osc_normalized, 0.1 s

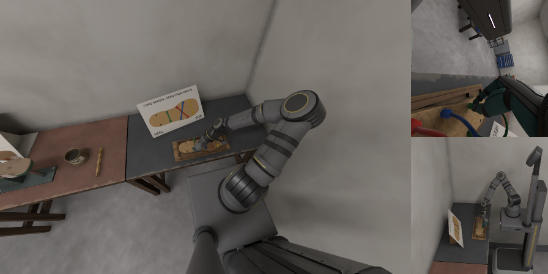R 342 107 56, 38 22 -90, -51 86 0, 0, tips 10 35 104, 14 45 105, 6 36 58. Base. Camera 3 142 742, 50 -12 -86, -24 -97 0

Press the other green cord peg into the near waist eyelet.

[-0.001, 0.001, -0.007, 0.000, 0.000, 0.000, 1.00, 0.000, 0.000, 0.000, 0.000, 0.000, 0.000, 0.000, 0.000, 0.000, 0.000, 0.000, 0.000]
